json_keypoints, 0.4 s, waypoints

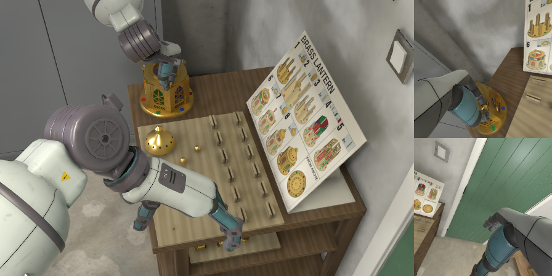R 491 -488 429, 0 -1 -100, 90 -44 0, 119, tips 21 -14 152, 30 130 154, 6 130 155. L 635 158 140, -1 1 -100, -61 -79 0, 2, tips 21 -41 153, 24 -74 154, 9 -54 89. Base. Camera 382 -878 1109, 22 62 -75, 95 -32 2
{"right": {"points": [491.8, -487.6, 548.5, 429.1, -457.6, 428.5, 553.8, -519.1, 428.5], "thumb": [21.3, -13.6, 151.9], "index": [29.9, 129.6, 153.6], "middle": [5.8, 130.3, 154.5]}, "left": {"points": [636.7, 157.4, 259.8, 628.7, 149.4, 139.8, 642.3, 167.1, 139.8], "thumb": [21.4, -40.9, 152.6], "index": [24.1, -73.8, 153.8], "middle": [8.7, -53.5, 88.7]}, "base": [0.0, 0.0, 0.000]}

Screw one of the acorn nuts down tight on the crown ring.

{"right": {"points": [491.9, -486.9, 548.3, 429.2, -457.1, 428.3, 553.9, -518.6, 428.4], "thumb": [21.2, -13.5, 151.9], "middle": [5.7, 130.2, 154.5]}, "left": {"points": [636.5, 159.0, 259.6, 626.3, 157.8, 139.7, 646.1, 160.3, 139.6], "thumb": [23.1, -53.8, 148.8], "index": [25.8, -63.2, 150.2], "middle": [8.7, -53.7, 81.9]}, "base": [0.0, 0.2, 0.000]}
